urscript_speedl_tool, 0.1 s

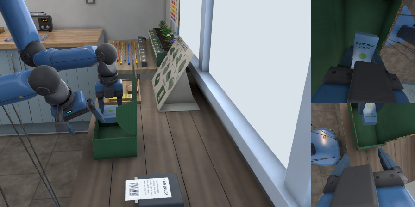R -218 432 816, 27 82 50, 92 -37 10, 90. L -169 483 997, 1 100 0, -99 1 -11, 55. Base. Camera 1447, 0 41 91, 100 1 0

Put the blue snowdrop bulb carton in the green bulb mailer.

speedl(in_tool([0.000, 0.000, 0.000, 0.00, 0.00, 0.00]), a=5) # right
rq_move(13) # right
speedl(in_tool([0.004, -0.007, 0.183, 0.00, 0.00, 0.00]), a=5) # left
rq_move(125) # left
set_base([0.000, 0.000, 0.00])
